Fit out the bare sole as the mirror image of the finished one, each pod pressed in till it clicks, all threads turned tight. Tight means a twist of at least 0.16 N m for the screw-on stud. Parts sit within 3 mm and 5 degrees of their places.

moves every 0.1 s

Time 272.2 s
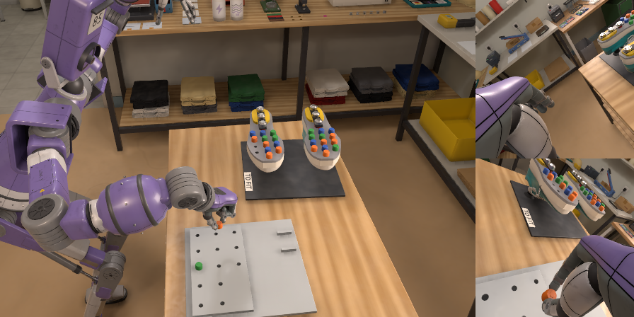C537 R485699453502600502568497574005t515532624i516559625m507544563r490542556e400667420 L443637631500600500400500490096t515512623i521394624m504394625r487393622e382645662

R517481547e529495512
R516481545
R516481546
R516482546
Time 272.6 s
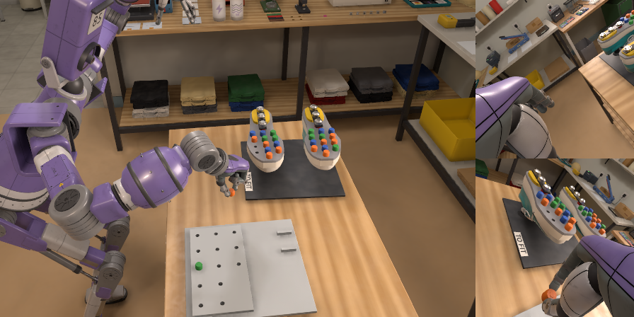C537 R493690474503600502568496574005t515532624i516559625m507545563r490543556e413666426 L443637631500600500400500490096t515512623i521394624m504394625r487393622e382645662

R517482546
R517481546
R516481546e530488527
R517482547
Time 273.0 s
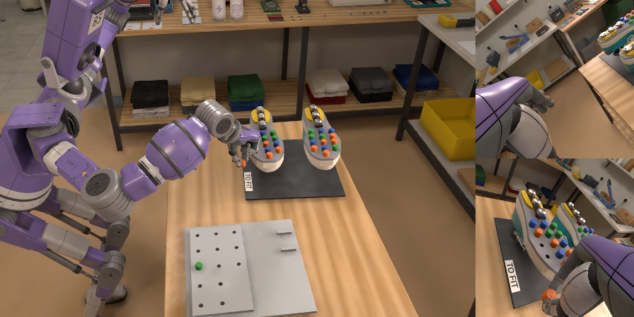C537 R500682494502600503568497574005t515532624i516559625m507545563r490543556e427662437 L443637631500600500400500490096t515512623i521394624m504394625r487393622e382645662

R517487547
R517494547
R515502541
R511507532
